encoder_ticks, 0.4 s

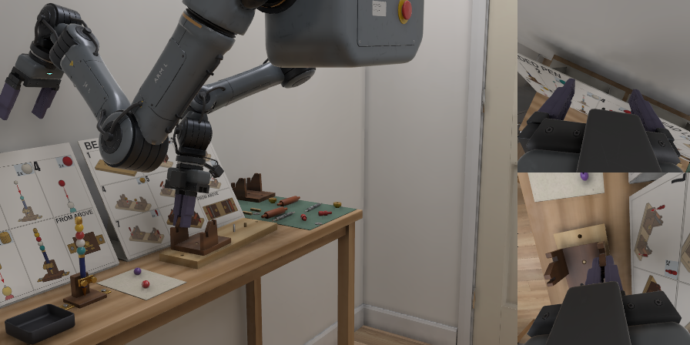R joints 60 16 -93 84 -59 -17 55, 407 38 73, -3 30 -95, 100 9 -1, 10. L joints 29 13 -11 104 5 -104 16, 614 291 344, 48 21 -85, 26 -96 -8, 94. Torso joints 626. Base. Camera -584 1007 464, 61 -77 -20, -79 -61 -2
2733,2227,987,3006,1372,1850,2671,10,2379,2200,1928,3235,2110,866,2232,94,626,0,0,2048

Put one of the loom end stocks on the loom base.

2733,2227,986,3005,1373,1850,2669,28,2379,2200,1927,3235,2110,865,2232,94,626,0,0,2048
